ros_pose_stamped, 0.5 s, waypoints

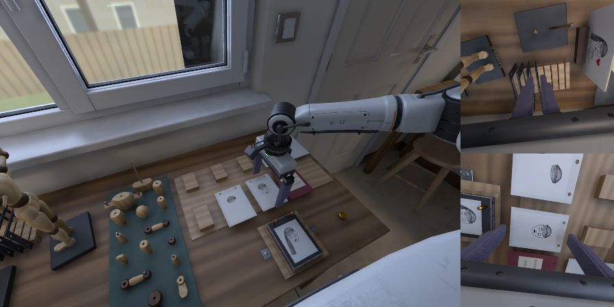R 442 -284 57, 0 0 -100, 100 3 0, 128. L 540 465 135, 10 1 -100, -9 100 0, 14. Base. Camera 146 -31 570, 66 -27 -70, -38 -92 0
right_pose: {position: {x: 0.4422, y: -0.2843, z: 0.0574}, orientation: {x: -0.698, y: -0.716, z: -0.001, w: 0.000}}
right_gripper: {position: 0.1280}
left_pose: {position: {x: 0.5403, y: 0.4650, z: 0.1353}, orientation: {x: -0.047, y: 0.998, z: 0.003, w: 0.049}}
left_gripper: {position: 0.0139}
base: {forward: 0.0000, left: 0.0000, turn_left: 0.000}

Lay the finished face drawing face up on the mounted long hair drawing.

right_pose: {position: {x: 0.4420, y: -0.2843, z: 0.0573}, orientation: {x: -0.698, y: -0.716, z: -0.001, w: 0.000}}
left_pose: {position: {x: 0.5414, y: 0.4644, z: 0.1338}, orientation: {x: -0.046, y: 0.998, z: 0.003, w: 0.051}}
base: {forward: -0.0002, left: 0.0000, turn_left: 0.000}
